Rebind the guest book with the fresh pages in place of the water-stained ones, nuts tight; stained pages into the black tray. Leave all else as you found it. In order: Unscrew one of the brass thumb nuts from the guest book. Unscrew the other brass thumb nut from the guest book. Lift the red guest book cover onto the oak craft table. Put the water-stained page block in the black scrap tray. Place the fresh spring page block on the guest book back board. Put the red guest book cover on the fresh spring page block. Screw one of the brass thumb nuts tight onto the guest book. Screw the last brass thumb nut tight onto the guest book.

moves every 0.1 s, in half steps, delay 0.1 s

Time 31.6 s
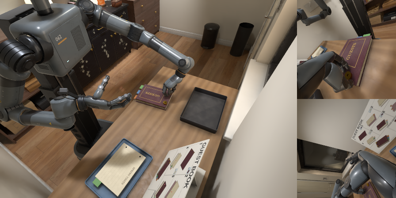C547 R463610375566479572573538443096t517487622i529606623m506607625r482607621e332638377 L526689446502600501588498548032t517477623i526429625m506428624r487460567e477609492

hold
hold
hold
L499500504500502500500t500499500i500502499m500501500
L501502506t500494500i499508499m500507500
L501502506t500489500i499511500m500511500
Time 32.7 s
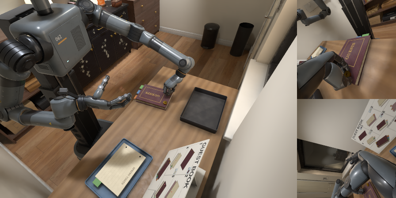C547 R463610375566479572573538443096t517487622i529606623m506607625r482607621e332638377 L527689447502600501588498547016t517468622i525436624m506436623r487460565e477609491

L498498498500454500500t505463481i498521492m500520491r500500497
L498498500500414500500e481518616
L497496504500394502500r500500497
L497496504498388502500t507463481i498519493r500500497
L500496502498392502500
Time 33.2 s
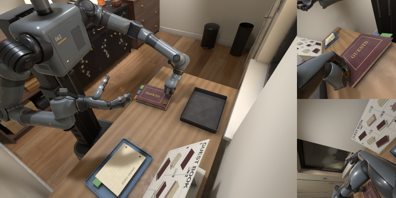C547 R463610375566479572573538443096t517487622i529606623m506607625r482607621e332638377 L527689447501600503553496585013t515467622i525438623m506435623r487460561e473612510

L498498500498400502500r500499498
L496498497498406502500
L496496497498410500500e457520546
L496496497498412500500t508463480r500499498
L498496498498410502500
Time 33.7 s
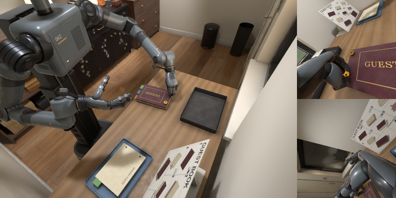C547 R463610375566479572573538443096t517487622i529606623m506607625r482607621e332638377 L526689447499600503466497594013t515467622i525439624m506435623r487459558e462615530

L499496496500406502500
L501496496500398500500
L503496496502392500500
L503496496502388500500
L502496498502388500500
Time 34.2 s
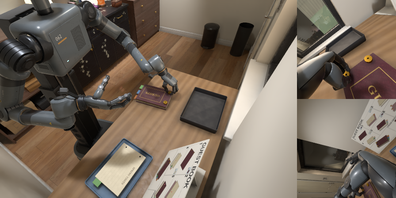C547 R463610375566479572573538443096t517487622i529606623m506607625r482607621e332638377 L526689446497600500405497532013t516467622i525438624m506435623r487458556e448633524

L502498498502388500500e497534396
L502498498502386502500
L502498498502386502500
L502498498502388502500t508463480m500521490r500499500
L502498498502388502500e529472383
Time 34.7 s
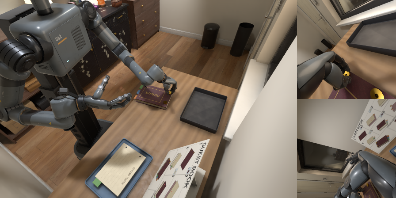C547 R463610375567479572573538443096t517487622i529606623m506607625r482607621e332638377 L527689446499600497431497427013t516467622i525438624m506435623r487458556e447641490

L500500498501392504500t507468484i499516493m500518492
L499500496502426502500t502486495i499507498m500508497
L497500495502470502500t499500500i500499500m500499500r500501500
L498498500t499501500
L498496500500504500500t499502500i500499500m500498500
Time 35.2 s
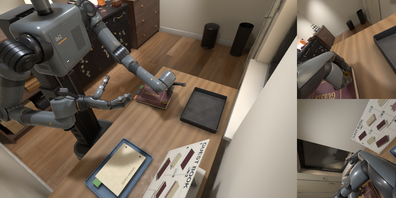C547 R463610375567479572573538443096t517487622i529606623m506607625r482607621e332638377 L527689445500600498488498401015t517468622i525437624m506435624r486457556e452635475

L498496500500538500500t499502500i500499500m500498500
L498496500500580498500t499504500i500496500m500496500
L496498499500604498500t500508500i501493500m500493500r500501505e474536607
L494498501500610498500t500507501m500495501r500501507
L496500501500612498500t501505501i500496501m500498501r500501508
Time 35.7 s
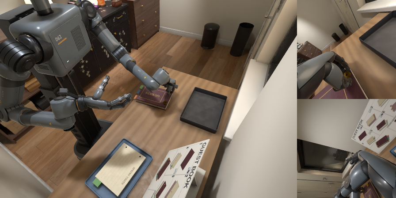C547 R463610375566479572573538443096t517487622i529606623m506607625r482607621e332638377 L527688445499600498443498418025t516473623i525432624m506429624r487459557e448640488

L498500502498612498500m500502501r500500506e489494618
L496500501498612500500
L496498501498610498500i500501500r500500502
L498498502498610498500e519450594
L500498502498610498500
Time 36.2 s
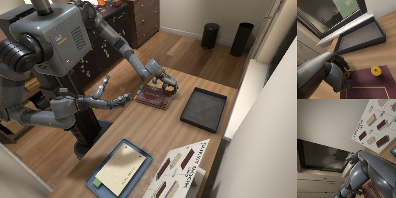C547 R463610375566479572573538443096t517487622i529606623m506607625r482607621e332638377 L526688445498600501400497506033t517478624i526428625m506429625r487459566e446638518

L502498502496608499500
L502500502496604499500
L504498503498596500500
L505498505498590500500
L508496503498588500500
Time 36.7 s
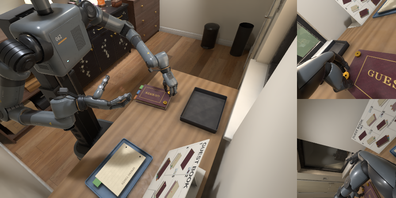C547 R463610375566479572573538443096t517487622i529606623m506607625r482607621e332638377 L525689446499600503449497586032t517478624i526429625m506429625r487460567e459619532

L506496501498592498500
L505496497498596500500
L505496497500602500500
L505496497500608500500
L505498497500610500500
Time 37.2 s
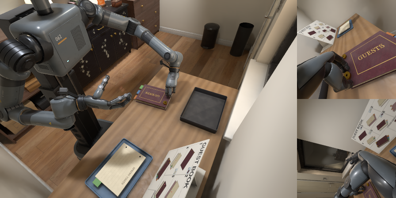C547 R463610375567479572573538443096t517487622i529606623m506607625r482607621e332638377 L526689447502600503534497594032t517478624i526429625m506429625r487460567e471612518

L503500496500608500500
L500498498502574500500
L500498500502530500500
L500498502502506500500
hold
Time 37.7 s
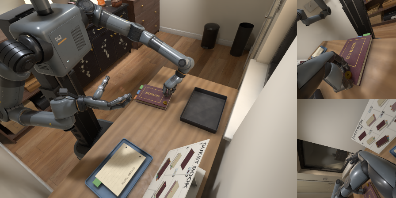C547 R463610374567479572573538443096t517487622i529606623m506607625r482607621e331638377 L526689446502600501588498547032t517478624i526429625m506429625r487460567e477609492

Lt500498500i500503500m500502500
L502500500t500493500i499507500m500508500
L503500505t500489500m500511500
L503500505t500490500i499507500m500506500
Lt500496500i499506500m500505500
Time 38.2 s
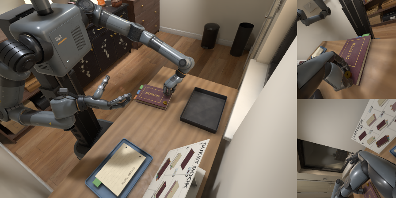C547 R463610375566479572573538443096t517487622i529606623m506607625r482607621e332638377 L527689447502600501588498547021t517472624i525434625m506435625r487460567e477608491

L502500502t501489496i499509497m500508496r500500499
Lt503473489i499517493m500516492r500500497
L502500502502498500500t505464483i498521491m500519490
L500500500502496500500t504470487i499516494m500515493r500500497
L500498500500462500500r500500497
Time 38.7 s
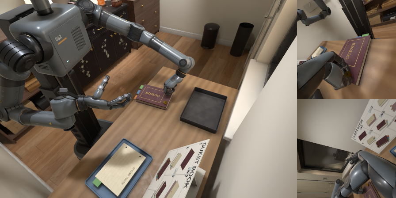C547 R463610375566479572573538443096t517487622i529606623m506607625r482607621e332638377 L527689447502600502588498547015t516469623i525437625m506439624r487460564e477608491

L498498500500420500500t506470487i499517493e484516613
L497496504500396502500t506467485i498519492m500515492r500500497
L495496503498390502500t507465484i498520492m500516492r500500497
L496496501498392502500t507464482i498521492m500517491
L496496497498398502500t507465483i498520492m500516492r500499497
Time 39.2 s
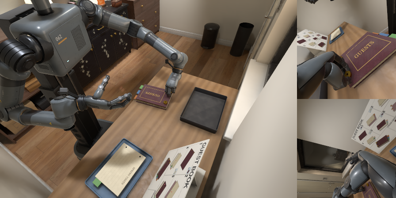C547 R463610375566480572573538443096t517487622i529606623m506607625r482607621e332638377 L527689447501600504538496592014t515469623i525437624m506439624r487459560e472612515

L495496495498404502500t507466484
L495496495498410502500t507467485i498519493m500515493e458514551
L495496495498414502500t507469486m500514493r500499499
L497494495498410500500t506470487i499518494
L497494493500406500500m500513494r500499499
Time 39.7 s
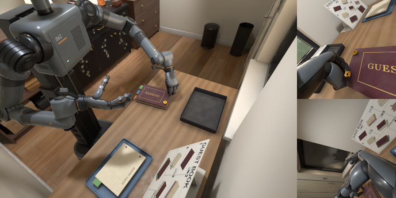C547 R463610375566479572573538443096t517487622i529606623m506607625r482607621e332638377 L527689447497600503454496589014t516468623i525437625m506439624r487458557e461616532

L499494494500400500500t506472488
L501496494500394500500i499517493m500512494
L503496496500388500500t505473489i499517494m500512495
L503496496502386500500t504474490i499516494m500511495
L503496496502388500500t504474489e495540396
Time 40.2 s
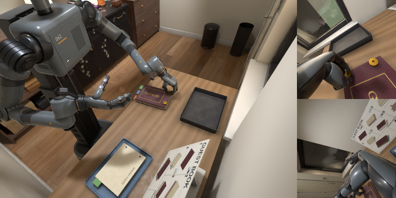C547 R463610375566479572573538443096t517487622i529606623m506607625r482607621e332638377 L526689446496600499401496515014t517469623i525436625m506440624r486457556e448635522

L505496497502388500500
L505496497502388502500
L503498496502388502500t504471488i499517494m500511495e520494378
L503498496504388503500t505468486i498518493m500513494
L502498498502388502500
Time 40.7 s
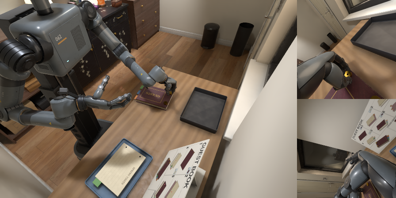C547 R463610375567479572573538443096t517487622i529606623m506607625r482607621e332638377 L527689446499600496444497417014t516469623i525437625m506440624r486457556e450639487

L500498498502418502500t503484495i499509497m500506497
L498498498502462502500t501500500i500499500m500499500
Lt500501500
L498496500500500500500t500502500i500499500m500499500
L500496498500530500500t500502500i500498500m500498500
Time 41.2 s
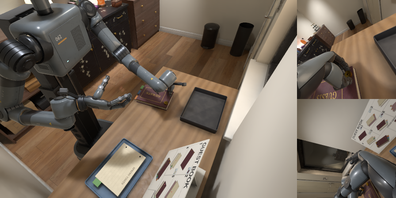C547 R463610375566479572573538443096t517487622i529606623m506607625r482607621e332638377 L527689446500600497489497401018t517471623i525435625m506438624r486457556e452634476

L500496498500574498500t500503500i500497500m500497500e483530572
L498498500500602498500t500507500i501493500m500491500r500501504
L494500501500610498500t500505500m500491500r500503506
L496500501498610498500i500497500m500492500r500503507e483510617
L496500501498610498500m500498500r500501506
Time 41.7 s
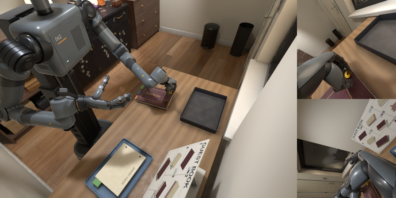C547 R463610375566479572573538443096t517487622i529606623m506607625r482607621e332638377 L527688445498600498430498429031t517477623i526428625m506430624r487459559e448640494

L498498502498610498500m500501500r500500505
L498498502498610498500e505466604
L498498502498610498500
L500498502498610500500
L500498500496608499500
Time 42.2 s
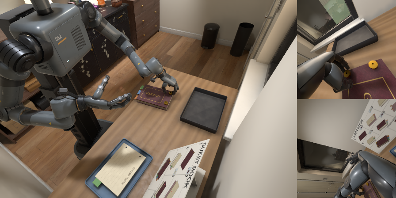C547 R463610375566479572573538443096t517487622i529606623m506607625r482607621e332638377 L526689446498600502405497532033t517478623i526428625m506428625r487460566e450631526

L502498500496604499500
L502498502498596500500
L506498503498590500500m500502500
L506498503498586500500
L506496503498586500500
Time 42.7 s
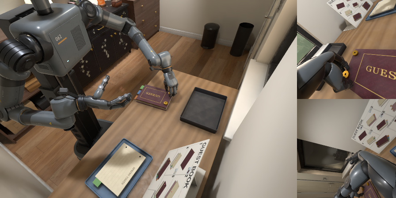C547 R463610375567479572573538443096t517487622i529606623m506607625r482607621e332638377 L526689446499600504461496592033t517478623i526428625m506428625r487460566e462615531

L504496499500592500500
L505496497500600500500
L505496497500606500500
L505498497500608500500
L503500496500610500500
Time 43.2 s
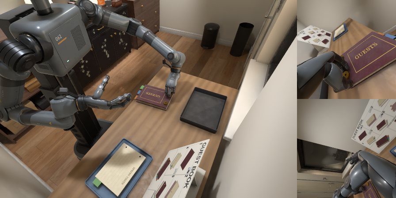C547 R463610375567479572573538443096t517487622i529606623m506607625r482607621e332638377 L527689447502600503546496589032t517478623i526428625m506429625r487460566e473611514

L501498496502586502500m500499500
L498496498502544502500i500501500
hold
L500498502
hold
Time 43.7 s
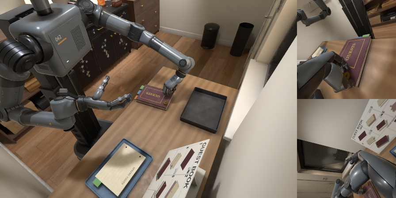C547 R463610375567479572573538443096t517487622i529606623m506607625r482607621e331638377 L527688446502600501588498547032t517478623i526429625m506429625r487460566e477608491

hold
L507502497t500495501i499506500m500506500
L509502495502500498500t500490501i499511500m500512500
L507500497t500489500i499506500m500511500
Lt500494500i500504500m500506500
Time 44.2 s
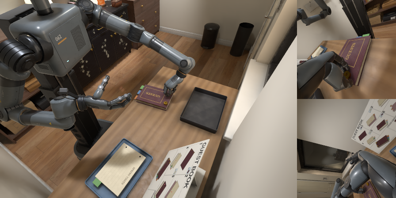C547 R463610375566479572573538443096t517487622i529606623m506607625r482607621e332638377 L528689446502600502588497547024t517474624i525434625m506434625r487460566e477608488

Lt501492498i499507498m500504498
Lt503478492i499515495m500511494r500499498
L502500500500498500500t505467485i498521492m500517491r500500497
L502500500500490500500
L500498500500456500500t504469486r500500497
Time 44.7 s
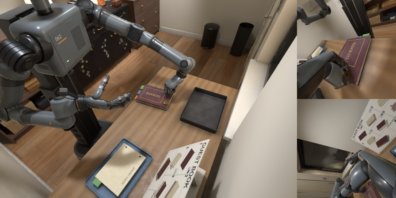C547 R463610375566479572573538443096t517487622i529606623m506607625r482607621e332638377 L528689446502600502588497548014t517468623i525436625m506438624r487460564e477608488

L498498500500418500500t503476490i499517494m500513494r500500497e488518626
L497498504498396502500
L495496503498390502500t503474489r500500497
L495496503498394502500t504471488i499518494m500514494
L494496499498402502500t504472488r500499497
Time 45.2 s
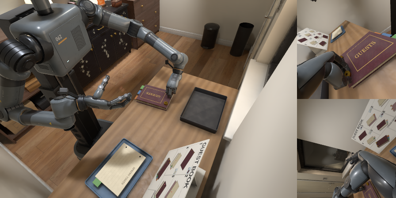C547 R463610375566479572573538443096t517487622i529606623m506607625r482607621e332638377 L528689446501600504535496593014t516468623i525436625m506438624r487460561e473612514

L494496497498410502500
L494496497498414502500t504473489r500499498
L494496497498416502500e459530532
L495496495498416500500t504475490i499516494m500512494r500499499
L497496493500412500500r500499499
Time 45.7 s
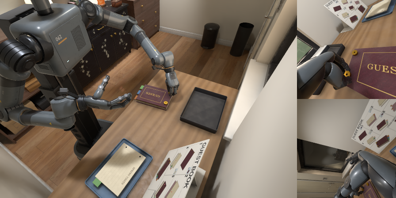C547 R463610375566479572573538443096t517487622i529606623m506607625r482607621e332638377 L527689446497600503454496589014t516468623i525437625m506438624r487459557e463615531

L499496494500404500500t504476491i499515495m500512495
L501496496500396500500
L501496496500390500500t504474490i499515495m500512495
L500496498502388500500e478554416
L500496498502386502500
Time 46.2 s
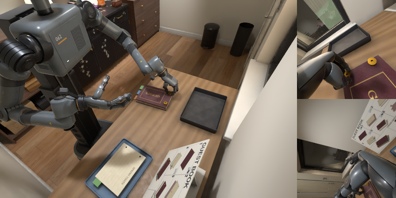C547 R463610375566479572573538443096t517487622i529606623m506607625r482607621e332638377 L527689445496600499402496519014t516469623i525437625m506439624r486458557e450633522

L502496498502388502500t503475491m500511495
L502498498504388503500e509516384
L502498498504388503500
L502498498502388502500
L502498498502388502500
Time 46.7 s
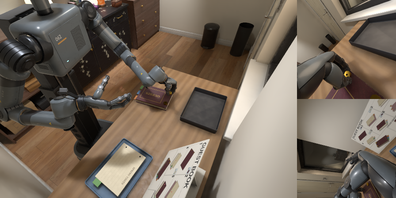C547 R463610375567479572573538443096t517487622i529606623m506607625r482607621e332638377 L527689445498600497433496426015t516469624i525437625m506439624r486458557e450640495

L500498498504408503500t503486496i499507498m500506498
L496498497502452502500t501499500i500501500m500501500
Lt500501500i500499500m500499500
L498498500502500500500t500501500i500499500m500498500
L498498500502522500500t500501500i500498500m500498500e499506524
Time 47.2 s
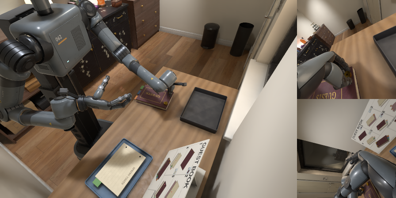C547 R463610375566479572573538443096t517487622i529606623m506607625r482607621e332638377 L527689445500600496489496401018t516471624i525436625m506438625r486458557e453634476

L498498500500564498500t500502500i500498500m500497500
L498498500498598498500t500507499i501493499m500492499r500501503
L496498501500610498500t501506499m500491499r500501505
L496498501500610498500t501504500i500495500m500493500r500501505e487510617
L496500499498610498500i500499500m500498501r500501506
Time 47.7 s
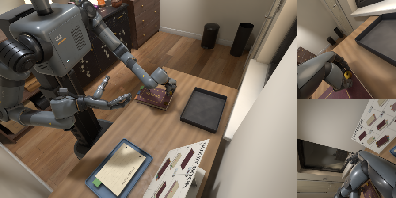C547 R463610375566479572573538443096t517487622i529606623m506607625r482607621e332638377 L527688445499600498433497425030t516477623i526430625m506430624r487458559e449640494

L496500499498610500500r500501505
L498498502498612498500m500502500r500501504e503466606
L500498502498612498500m500501500
L500498502498610498500r500500501
L500498502496606499500r500500501
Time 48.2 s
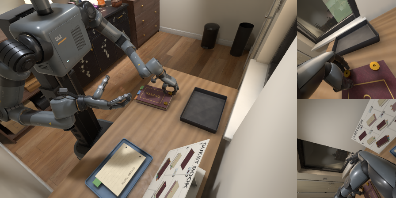C547 R463610375566479572573538443096t517487622i529606623m506607625r482607621e332638377 L526689445497600502404497529033t516478624i526429625m506429625r487460566e451630525

L502498502496602499500
L502498500498596500500
L504498503498590500500
L506498503498584500500
L508496501498584500500
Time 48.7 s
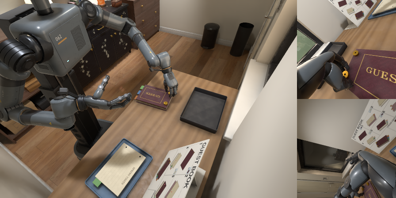C547 R463610375567479572573538443096t517487622i529606623m506607625r482607621e332638377 L526689446499600504456496590033t516478624i526429625m506428625r487460567e462615531

L506496499500588500500
L505494497498594500500
L505496497498602500500
L505498497500608500500
L503500494502610500500
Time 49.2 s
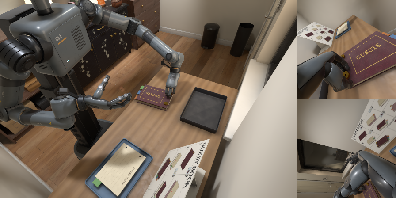C547 R463610375567479572573538443096t517487622i529606623m506607625r482607621e332638377 L527689446502600503548497588033t516478624i526429625m506429625r487460567e474610509

L501498494502600500500
L500498498502560500500
L500498500502522500500
hold
hold
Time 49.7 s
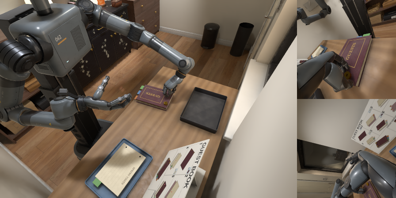C547 R463610374567479572573538443096t517487622i529606623m506607625r482607621e331638377 L527689445503600502588497547033t516478624i526429625m506429625r487460567e477608490

L500498500
Lt500498500m500501500
L502498498t500493500i499506500m500507500
L506500499500500502500t500489500i499512500m500512500
L506500499t501493499i500503500m500503499r500500499
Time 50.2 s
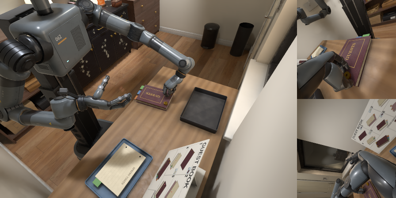C547 R463610375566479572573538443096t517487622i529606623m506607625r482607621e332638377 L527689446503600502588497547029t516476624i526430625m506430625r487460567e477608490

Lt502479493i499510497m500509496r500500498
Lt504467485i499515494m500515492r500500497
Lt504465483i498519493m500518492r500500497
Lt505465483i498520492m500518491r500500497
L500498498500498500500m500518492r500500497
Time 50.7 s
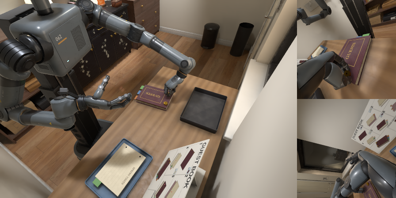C547 R463610375566479572573538443096t517487622i529606623m506607625r482607621e332638377 L528689446502600502588498547014t517467622i525436624m506436624r487460564e477607486

L498498498500474500500r500500497
L498496500500438500500r500500497e494512608
L497496506500410502500t506463481i498521492m500519491r500500497
L495496505498396502500t507461479i498522491m500520490
L495496503498392502500r500499498
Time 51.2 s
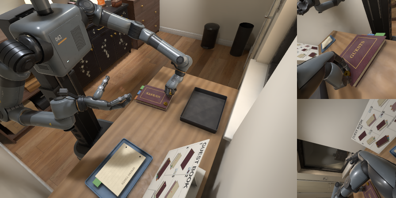C547 R463610375566479572573538443096t517487622i529606623m506607625r482607621e332638377 L528689445501600503556497583013t516466623i525436624m506436624r487460559e474610510

L496496501498400502500e465496602
L494496499498408502500
L494496497500414502500r500499499e465504562
L494496497498418502500
L494496497498418500500t508462480i498521492r500499499
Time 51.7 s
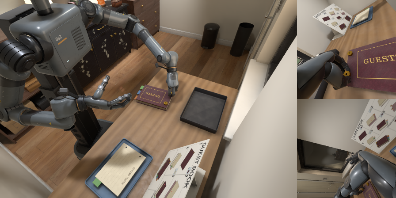C547 R463610375566479572573538443096t517487622i529606623m506607625r482607621e332638377 L527689446499600504479496598013t515467623i525437624m506436624r487459557e467610528

L495494495498416500500
L497494495498410500500
L501494496500402500500t507463481i498520492m500519491r500499500
L501496496500394500500
L502496498500390500500t507465482m500518492
